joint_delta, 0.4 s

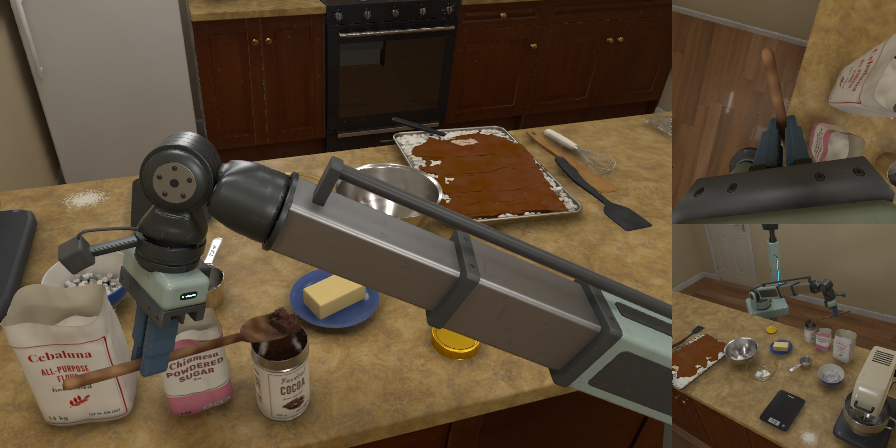R joints -27 114 143 167 14 -100 140, 734 401 216, 11 32 -94, 95 -32 0, 11. Camera 356 668 682, 40 -72 -57, -87 -49 1

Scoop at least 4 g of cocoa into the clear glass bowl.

R500504502502500496501489
